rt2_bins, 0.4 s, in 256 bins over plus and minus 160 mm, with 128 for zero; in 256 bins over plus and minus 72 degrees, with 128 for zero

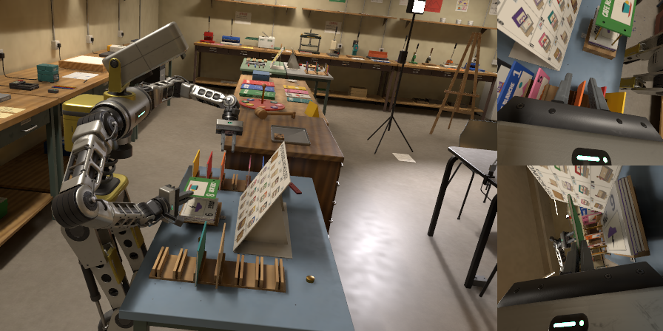R 301 -77 127, 53 85 0, 0 0 -100, 4. L 394 275 190, 5 -65 -76, -100 -9 1, 30. Base. Camera 512 -1387 742, -1 94 -35, 99 5 10

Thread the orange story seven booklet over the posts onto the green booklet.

0 128 128 128 128 128 128 255 115 149 103 175 130 122 184 128 128 128
